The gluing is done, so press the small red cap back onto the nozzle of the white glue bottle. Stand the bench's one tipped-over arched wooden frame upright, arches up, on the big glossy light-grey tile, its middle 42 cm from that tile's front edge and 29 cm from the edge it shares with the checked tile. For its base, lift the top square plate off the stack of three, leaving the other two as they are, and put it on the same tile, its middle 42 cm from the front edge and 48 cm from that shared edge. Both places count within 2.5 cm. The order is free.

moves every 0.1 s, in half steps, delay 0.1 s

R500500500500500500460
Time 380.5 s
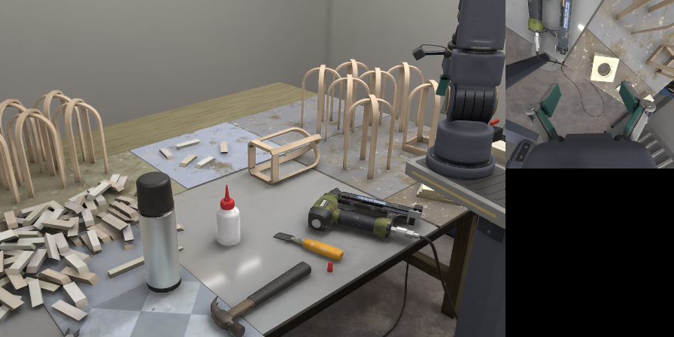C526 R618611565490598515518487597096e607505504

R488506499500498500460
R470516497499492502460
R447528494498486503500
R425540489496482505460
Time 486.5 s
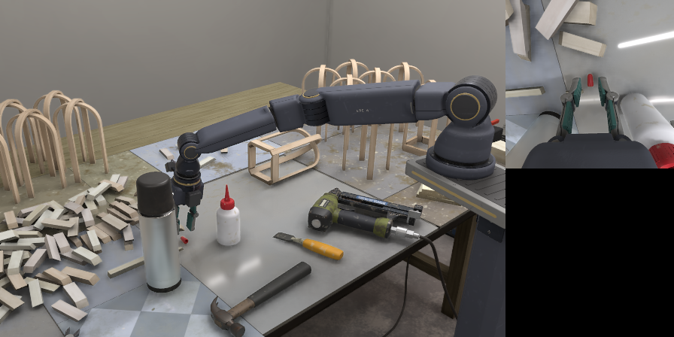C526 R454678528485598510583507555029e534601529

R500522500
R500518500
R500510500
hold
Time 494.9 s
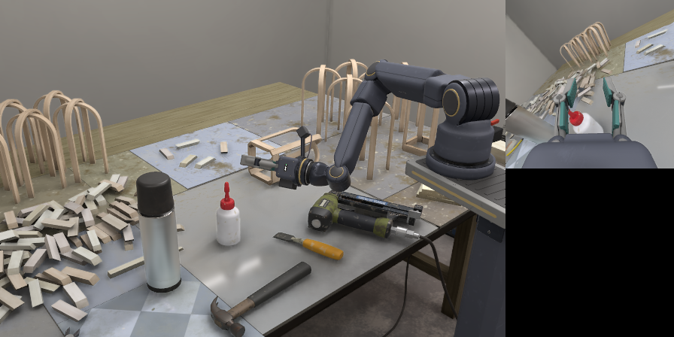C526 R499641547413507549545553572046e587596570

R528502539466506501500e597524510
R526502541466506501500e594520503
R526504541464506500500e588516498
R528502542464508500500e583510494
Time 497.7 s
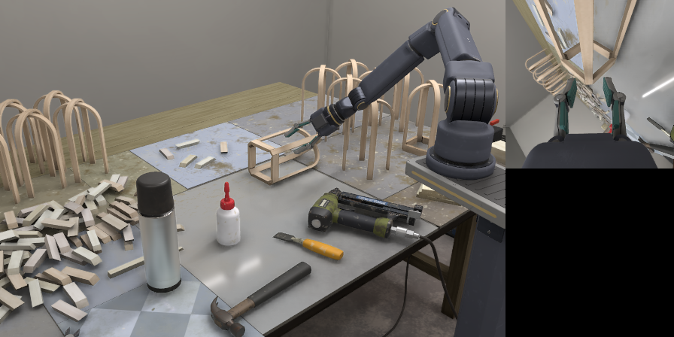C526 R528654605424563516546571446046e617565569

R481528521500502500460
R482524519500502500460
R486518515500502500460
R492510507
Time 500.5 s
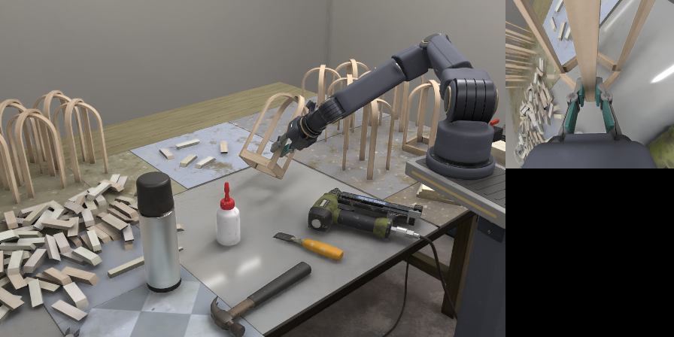C526 R515650584448566554583554514016e607580573

R476516459529490482500
R475518457529490482500
R475522457528492481500
R475524455528492481500
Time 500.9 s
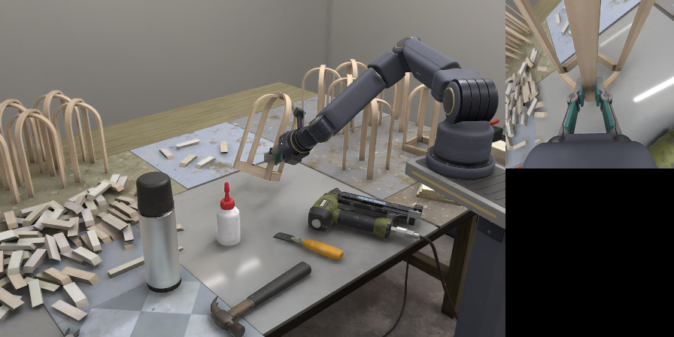C526 R510654575453559565588537530016e589583571

R473526453529490482500
R472528455529490482500
R472526455528492481500
R476522459525492484500
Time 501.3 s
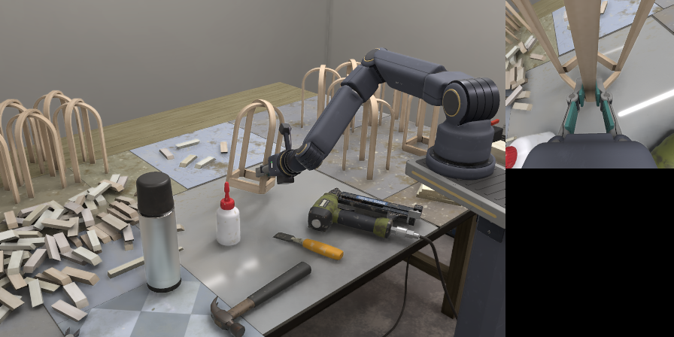C526 R505659566455551573589519541016e574588567

R480520464521494486500e433514463
R484514475515496491500e448506469
R490508484509496495500
hold
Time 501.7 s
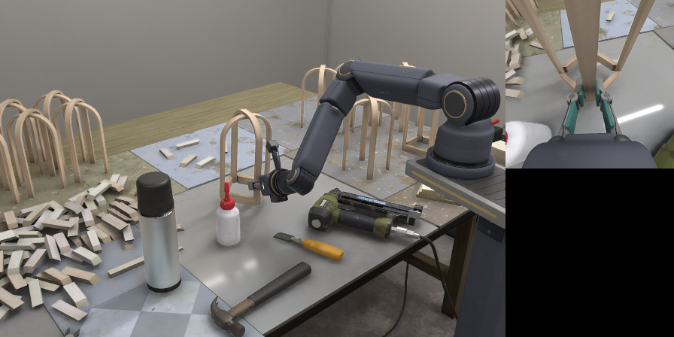C526 R500664558457543579588502547016e559592559

R500502497501500498500
R500500500
hold
hold
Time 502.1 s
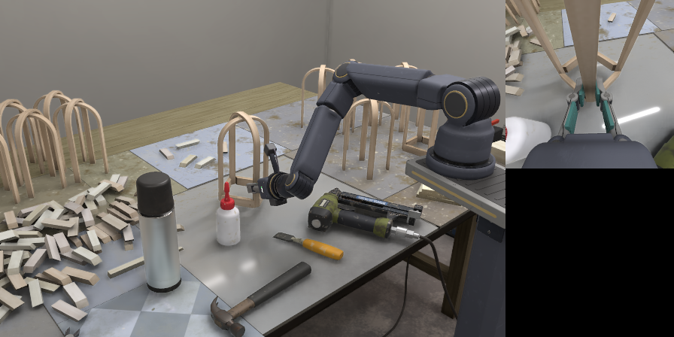C526 R500664557457543580588500548016e558592558

R500500500502500501500
R500506500500500500500
R500518500497500498500
R502526501495500496500
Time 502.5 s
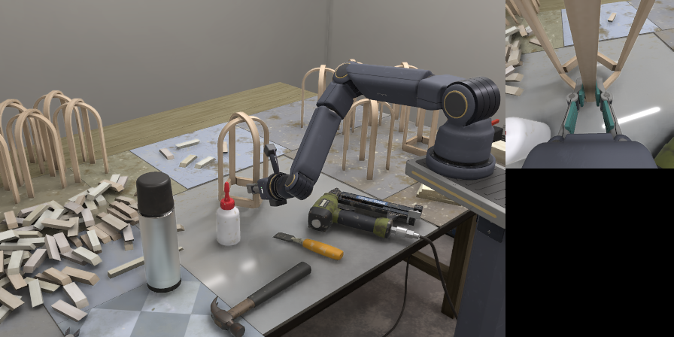C526 R500666557457544579588500547016e558593558

R502530501494500498500
R500526500496500499500
R500518500498500499500
R501512498498500499528
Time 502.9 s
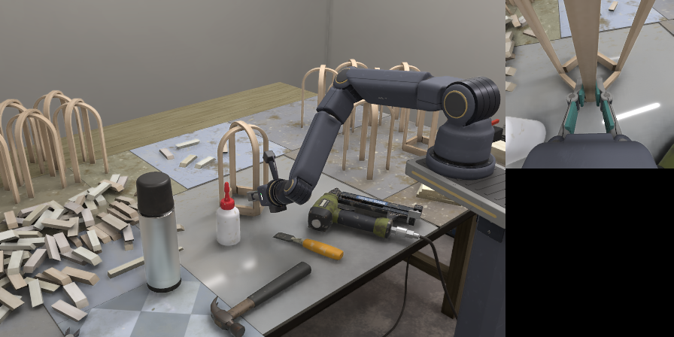C526 R500672557458547578588500547016e559596558

hold
hold
hold
hold
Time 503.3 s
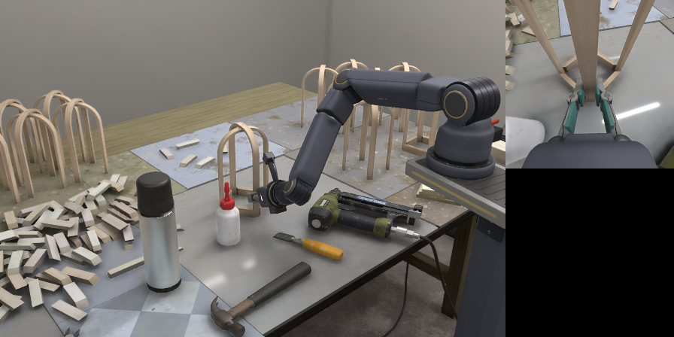C526 R500672557458547578588500547020e559597558

hold
hold
hold
hold
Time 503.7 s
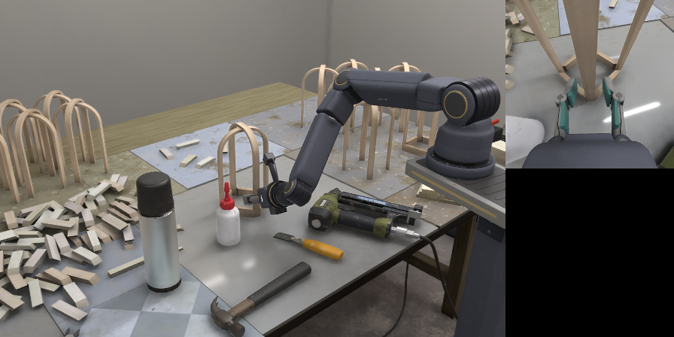C526 R500672557458547578588500547044e559597558

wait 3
R509488482
R523476464498502499506
R544466461493508499500
R565460469487512500500
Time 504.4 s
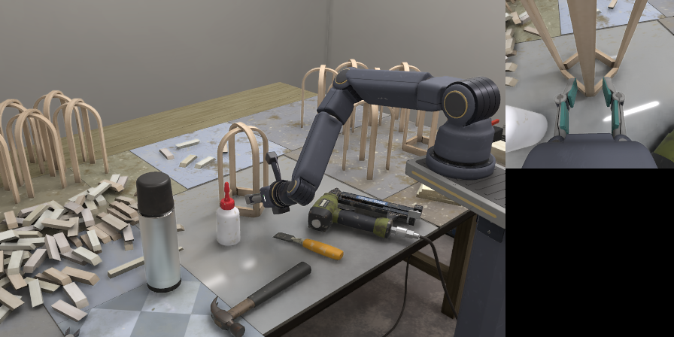C526 R504669552459549577589500546044e559595559

R580466505483516499500
R589474542481520498500
R592480557481522498500
R594482558480522500500
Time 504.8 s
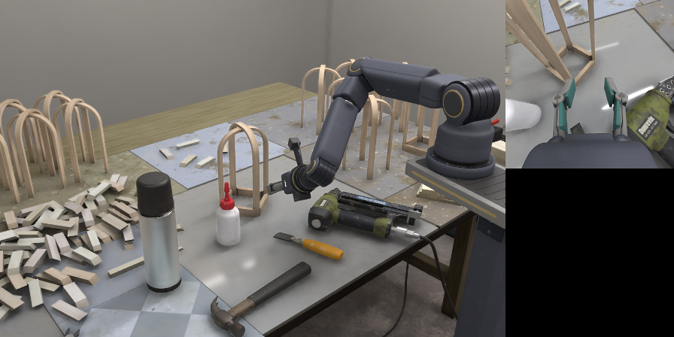C526 R522661555469559575594505534050e576588568

R595482557480522500500
R596484552480522497500
R599488545480522497500
R602490539481520498500
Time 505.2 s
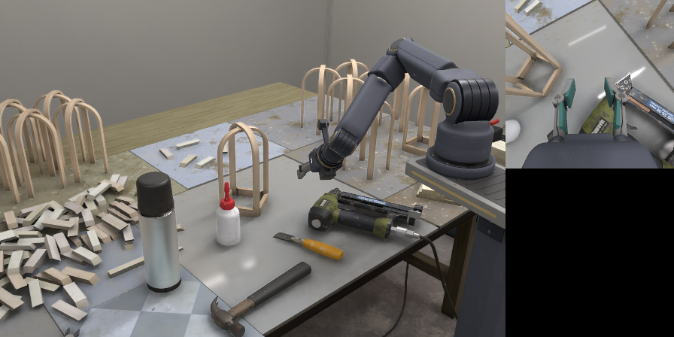C526 R543658567482571568598508517050e603578573

R604494533483518499500
R606496530483518499500
R607498525484518498500
R608502518484516498500e587440457
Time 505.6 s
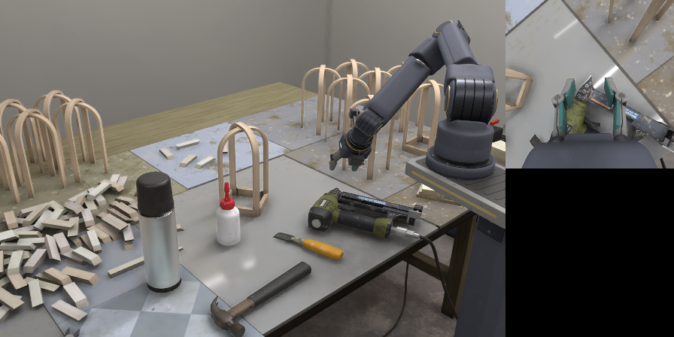C526 R566657574491580560600509502050e629567567

R609506514484516498500e558418452
R610506512486516499500e532406449
R609506510486516499500e515410451
R609508507486514499500e503422454
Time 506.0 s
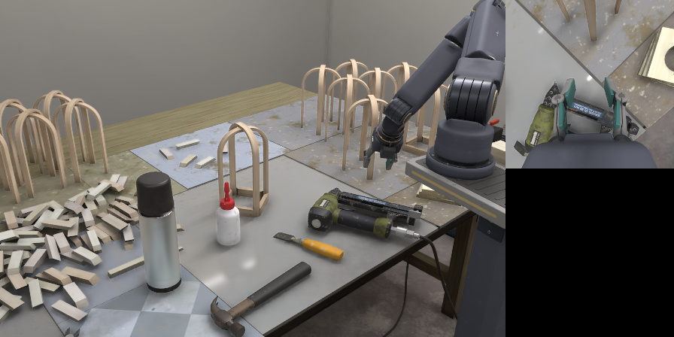C526 R587658577498585552599508491050e637553559

R610508505486514499500e496434459
R610508505486514499500e490448467
R608508505485514496500e486460476
R608508505485514496500e487472485
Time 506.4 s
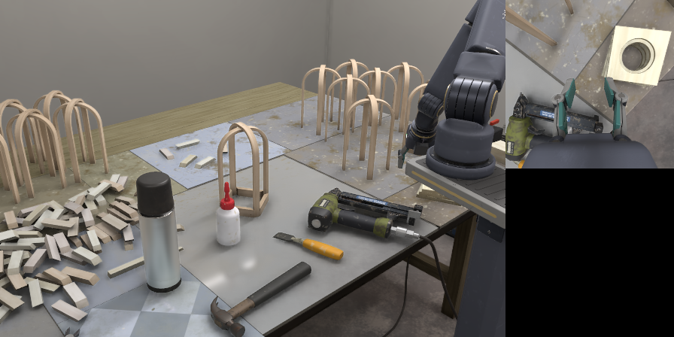C526 R615660579504591541597506478050e637537548

R606514507486514499500e496490492
R604524510488514499500e510508500
R589532509488512499500e520524510
R571536510491508498500e520532513
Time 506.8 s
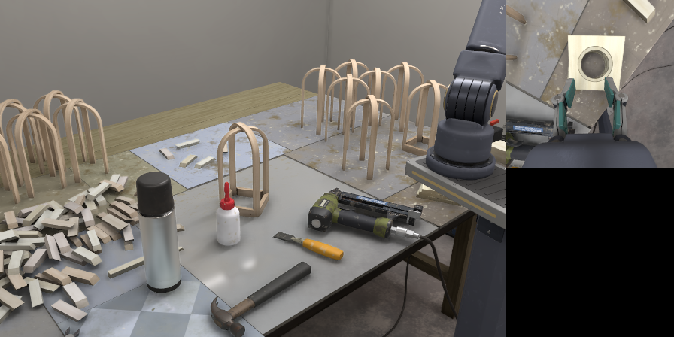C526 R638664581509595531595502468050e640538548

R549532508496506499500
R531524506
R513512505498502499500
R502504501
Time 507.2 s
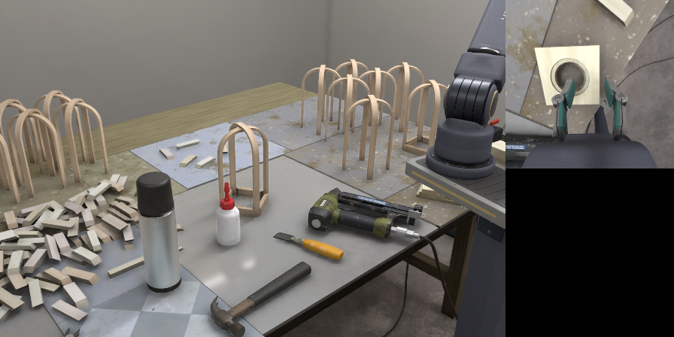C526 R648670583510596528594501465050e643543549

hold
hold
R500514500
R503528500500500500460
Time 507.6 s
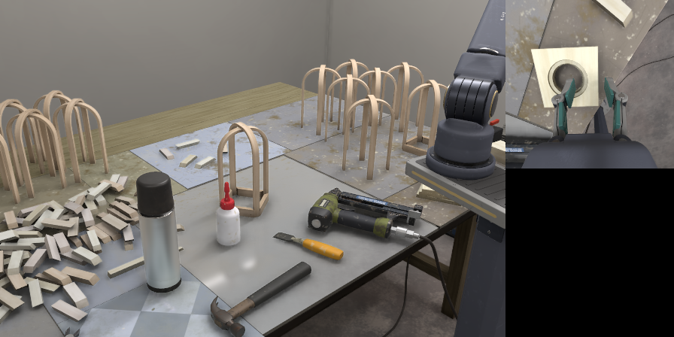C526 R648671583510596527593500464050e643544550

R503532500500500500460
R503528500500500500460
R500516500
hold
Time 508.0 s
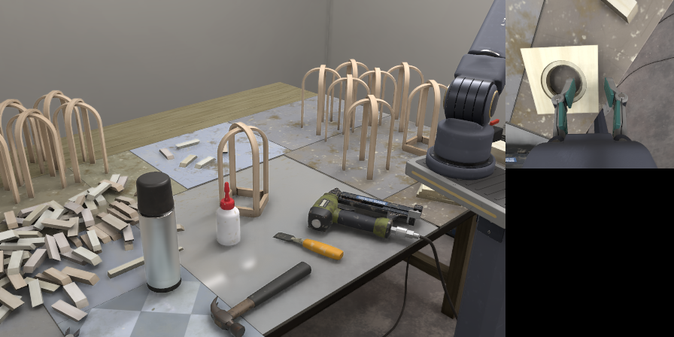C526 R649677583510596527593500464049e645550552

R500500500501500498460
R500500500500500500460
hold
R500500500500500500500
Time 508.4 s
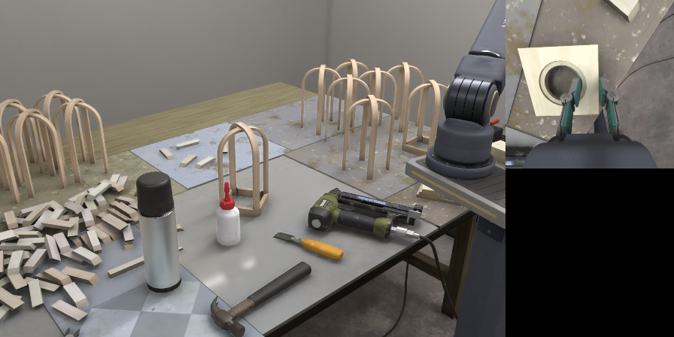C526 R648677583510596527593500464029e646550552

hold
hold
R500478500
R496454499
